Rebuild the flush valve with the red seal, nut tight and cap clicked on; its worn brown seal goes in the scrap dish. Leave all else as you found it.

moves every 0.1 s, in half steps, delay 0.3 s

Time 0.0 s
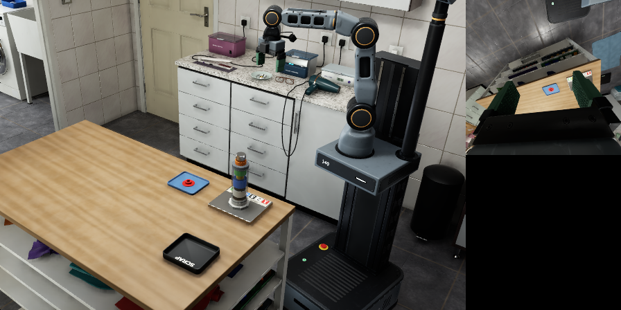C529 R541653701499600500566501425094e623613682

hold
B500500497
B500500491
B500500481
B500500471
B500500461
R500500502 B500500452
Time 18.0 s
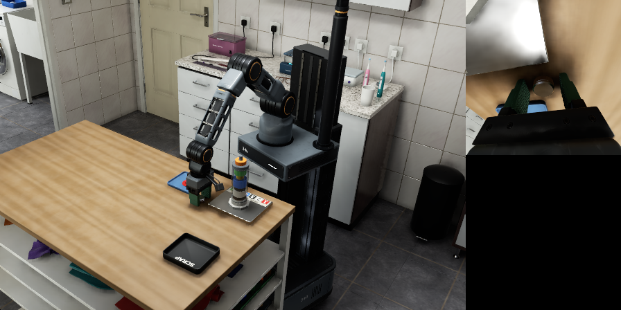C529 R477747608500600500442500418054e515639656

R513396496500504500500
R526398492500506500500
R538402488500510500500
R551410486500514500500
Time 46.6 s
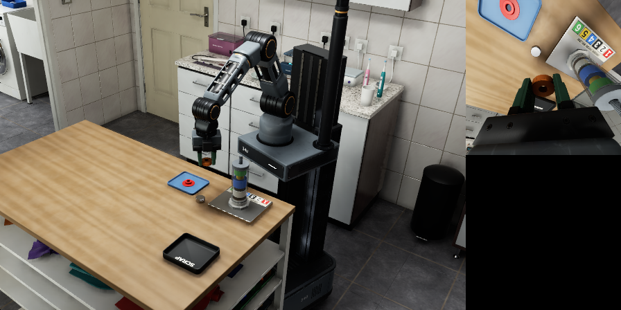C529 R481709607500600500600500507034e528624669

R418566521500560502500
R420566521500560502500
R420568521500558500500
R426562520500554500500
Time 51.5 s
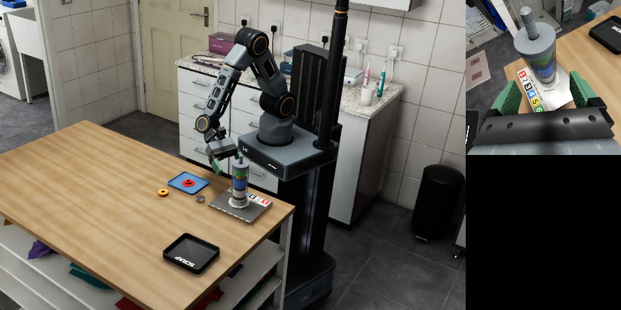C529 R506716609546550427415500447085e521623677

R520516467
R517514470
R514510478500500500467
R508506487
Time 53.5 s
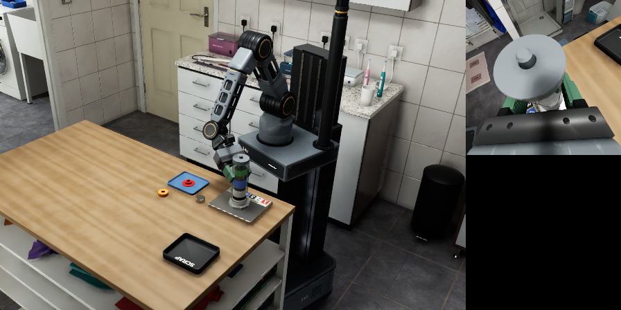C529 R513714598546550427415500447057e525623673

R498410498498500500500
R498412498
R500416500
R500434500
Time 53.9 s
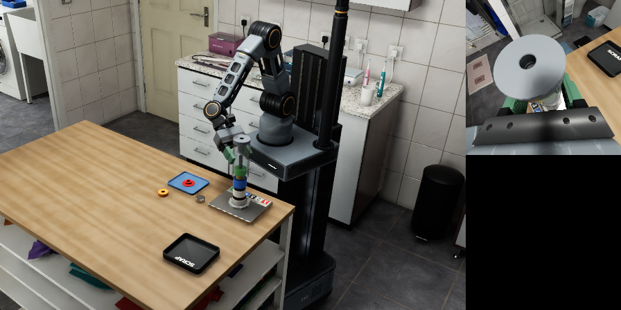C529 R513696598546551427415500447057e533617682

R500454500
R500478500
R500492500
hold
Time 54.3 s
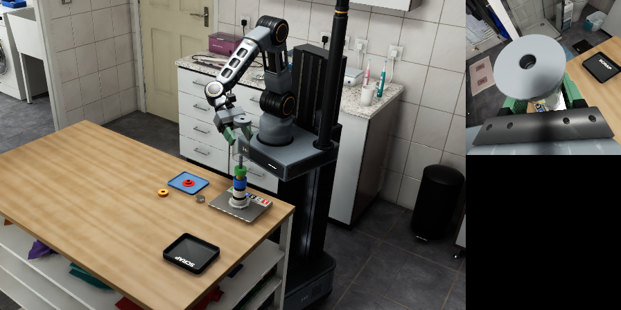C529 R513679598546550427415500447057e540614689

hold
R488500484500498500500
R474498463500496500500
R457500440500494500500
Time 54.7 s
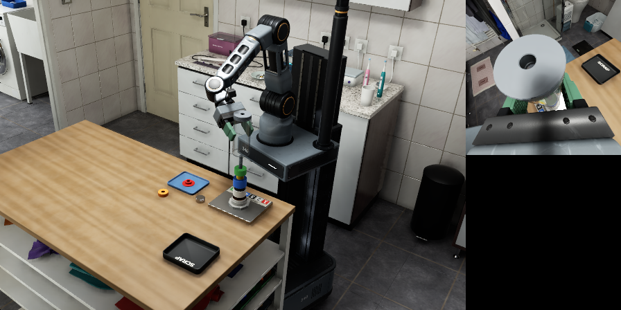C529 R513676598546550427415500447057e541614690

R447500425500492500500
R446508420500490500500
R450520421498490500500
R462540433498490500500
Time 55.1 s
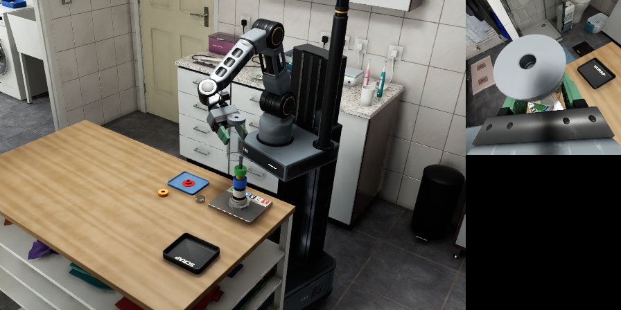C529 R507676589549550429417500444057e535616684

R474558447498490500500
R489580466500490500500
R502596478500492500500
R510606485500492500500
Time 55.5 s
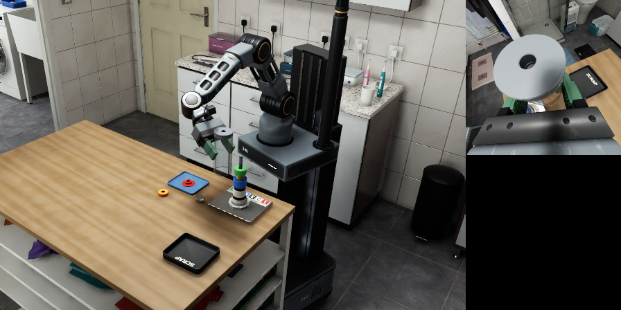C529 R497682573554550433422500437057e523626669

R514608490500490500500
R513608492500490500500
R511606492500492500500
R509600493500492500500
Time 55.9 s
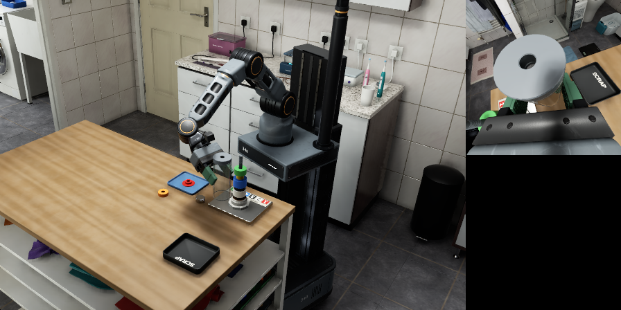C529 R498702568559550437427500432057e516636659

R509584495500494500500
R506562499
R502540500
R500524500
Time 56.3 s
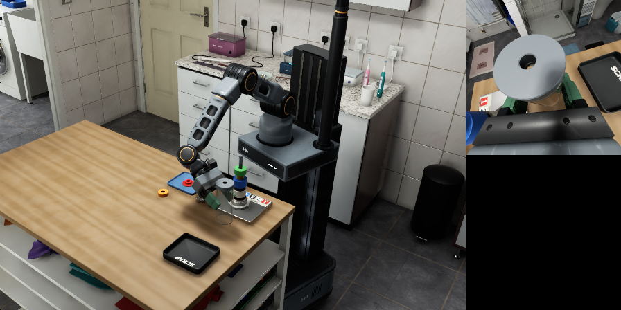C529 R500724567563550441431500427057e511647651

R500514500500500500528
R500506500
hold
hold
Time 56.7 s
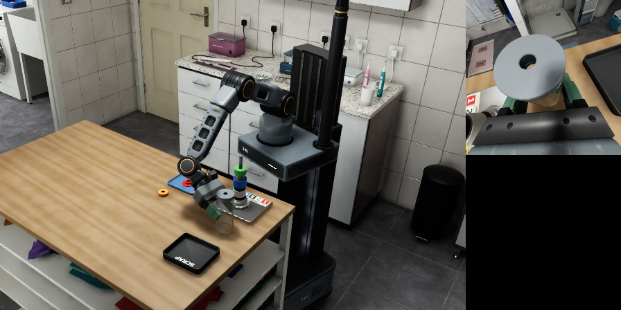C529 R501732566563550441432500427057e509653648

R500504500
hold
hold
hold
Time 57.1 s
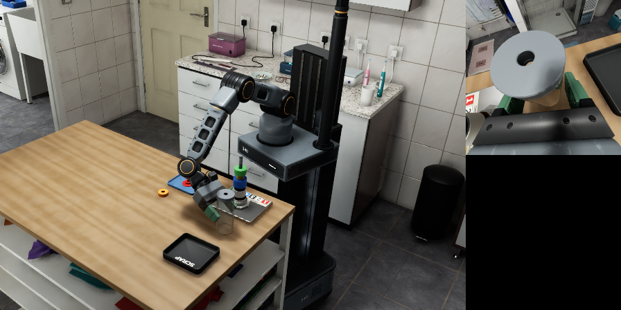C529 R501733566563550441432500427074e509654647

hold
hold
R490484511
R478466523
R462444536
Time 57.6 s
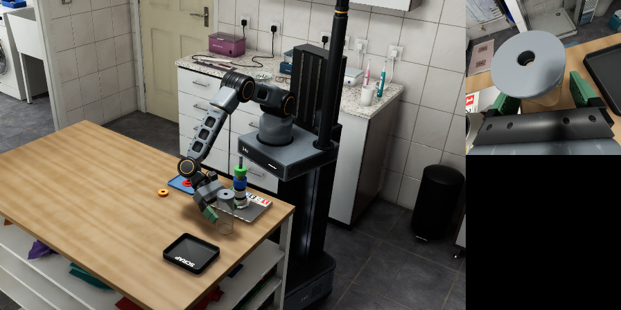C529 R501733566563550441432500427085e509654647

R452430543
R447420550
R447418552500500500497
R457424554500502500500
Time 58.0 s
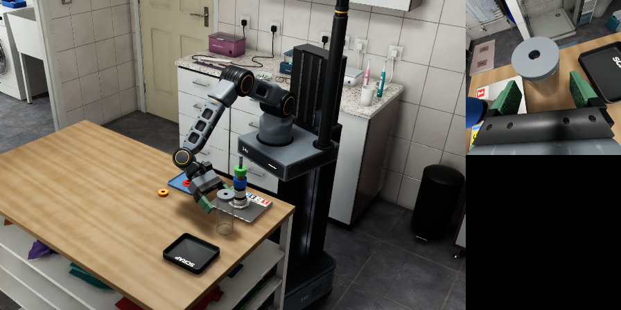C529 R495724572563550441432500427085e508650651

R475436555500504500493
R499452557500508500500
R523466556500512500493
R550486557500516500500
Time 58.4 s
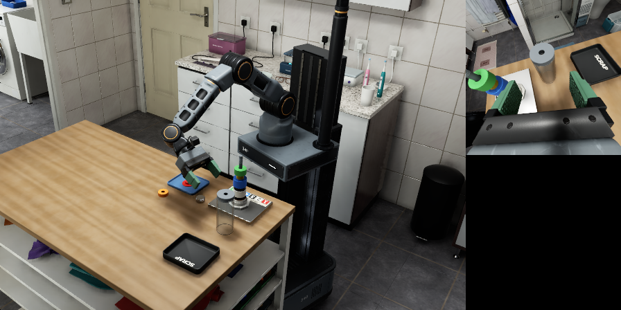C529 R485708583562550440431500428080e507641661

R570500558500518500493
R578508557500520500500
R578510553500520500497
R562510543502516500500
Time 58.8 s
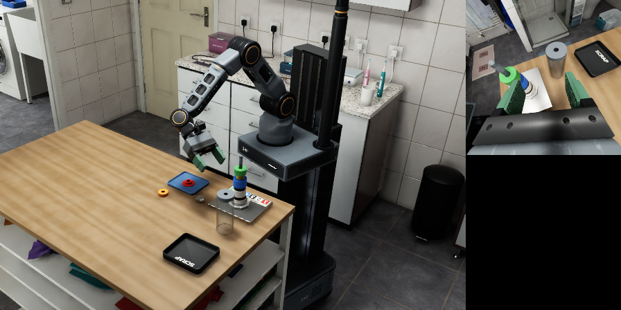C529 R492702595556550434424500435067e514629671

R544508529502510500500
R520506513
hold
hold
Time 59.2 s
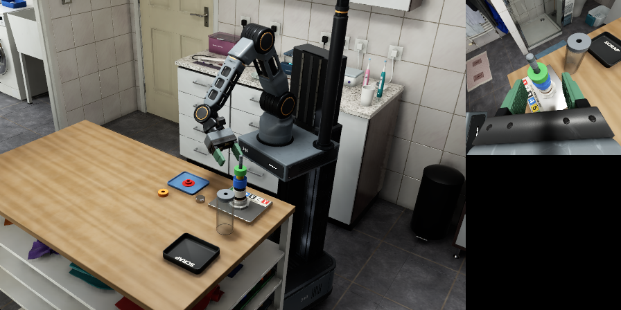C529 R506704605546550427416499446061e526620680

hold
R508502487
R516506476
R520510467
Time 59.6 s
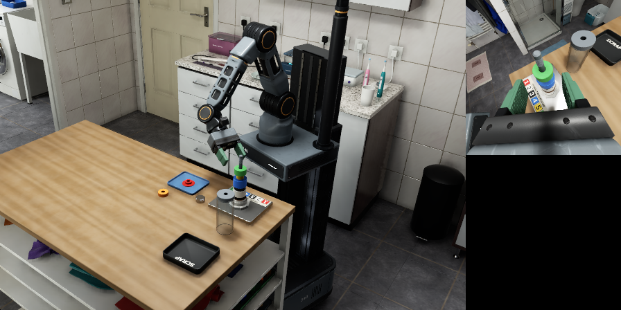C529 R507705606546550427415500447061e528619681

R520510467
R517508470
R514508478500500500472
R508506485
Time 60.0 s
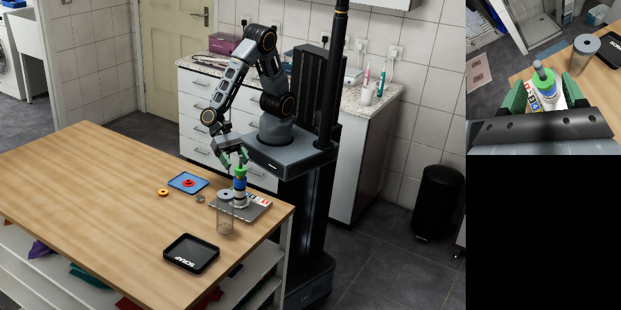C529 R511706601546550427416500447061e528619679

hold
hold
hold
hold
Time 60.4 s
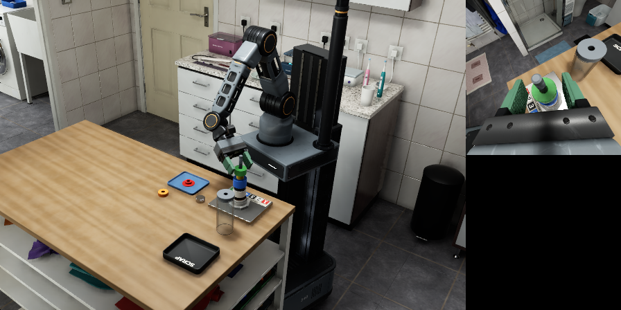C529 R513708597546550427416500446059e528621676

hold
hold
R500500500500500500493
R500500500500500500504
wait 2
R500486500
R500470500
R500452500
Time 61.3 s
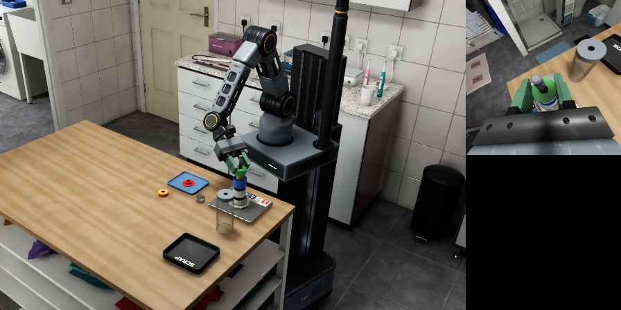C529 R513708597546550427416500446038e528621676

R500440500
R500434498
R500438500
R500454500
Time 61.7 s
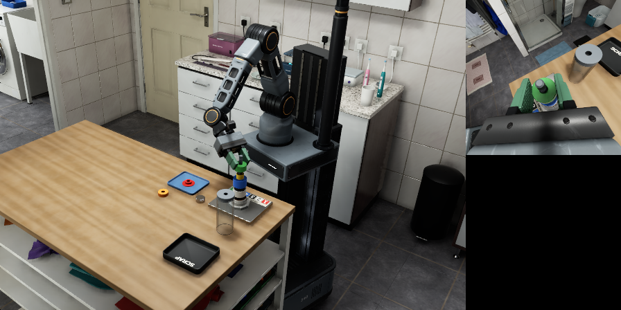C529 R513702597546550427415500447038e531619679

R500468500
R500482498
R500494500
hold
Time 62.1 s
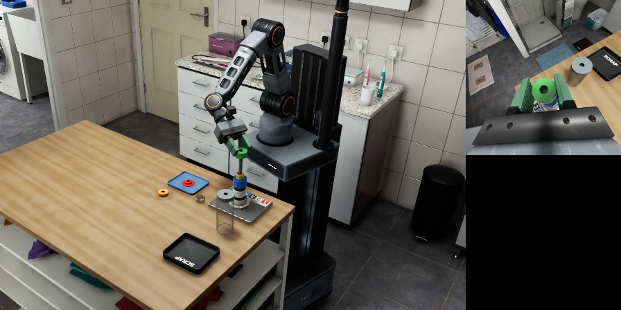C529 R513690597546550427416500447038e536616685

hold
R490496509
R481490517
R473494516500498498500
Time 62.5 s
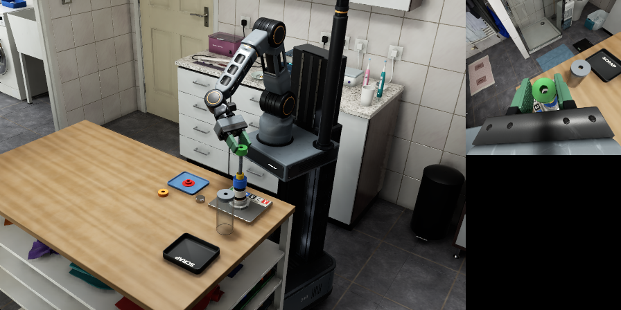C529 R513687597546550427416500446038e537615686

R467504503
R460524483500498500500
R455538466
R449552453500496500500
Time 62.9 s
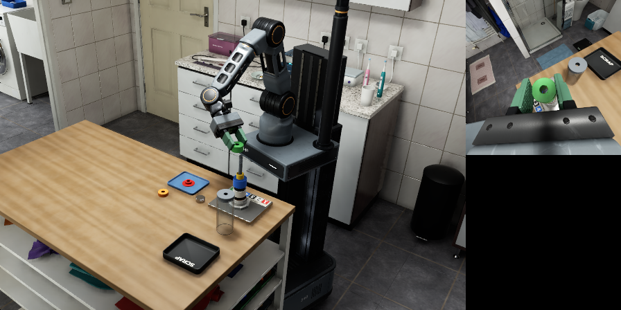C529 R509686600547550427416500446038e536615686

R442558446500496500500
R438562443
R438562443498498502500
R440564446498496502500
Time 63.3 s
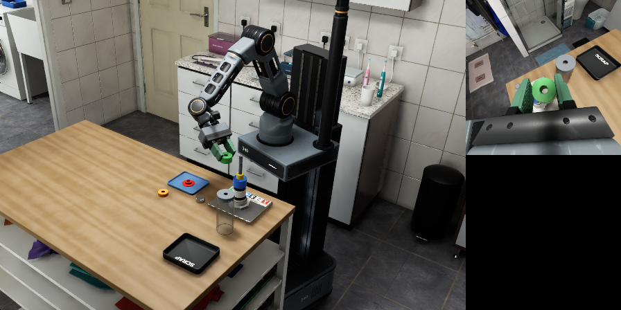C529 R499695592549550429418501443038e526621678

R442570448500496500500
R452578456500498500500
R465588468500498500500
R483596483500498500500
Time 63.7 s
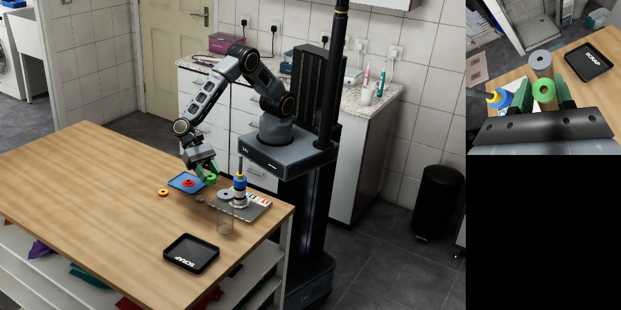C529 R487708580551550430419500441038e513634665

R493600493500496500500
R500590500
R500576500
R500552502
